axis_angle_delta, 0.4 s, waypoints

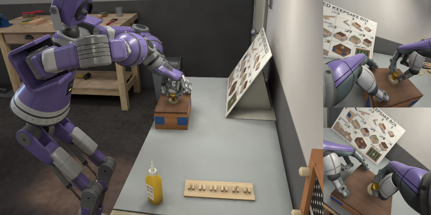R 514 -29 975, -1 0 -100, 99 10 -1, 16, tips 13 31 124, 25 62 126, 6 62 125, -10 40 59. L 510 39 953, 7 -79 -61, -100 -4 -7, 86, tips 19 2 125, 24 -98 126, 9 -99 125, -10 -41 64. Base. Camera 740 -1145 1507, -21 86 -46, 98 21 -6

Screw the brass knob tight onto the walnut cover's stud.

right position: 0.2 0.0 -0.1; rotation: 0.00 0.01 -1.00 52.1; gripper: 0.2; thumb: 0.6 2.9 -1.2; index: -0.4 -1.7 -0.6; middle: -0.1 -1.3 -0.6; ring: 0.0 0.1 -0.3
left position: 0.0 0.1 -0.5; rotation: 0.51 0.86 0.07 0.8; gripper: 8.7; thumb: -0.4 0.2 0.0; index: 0.0 0.1 0.0; middle: -0.3 0.2 0.0; ring: 0.0 0.0 0.1
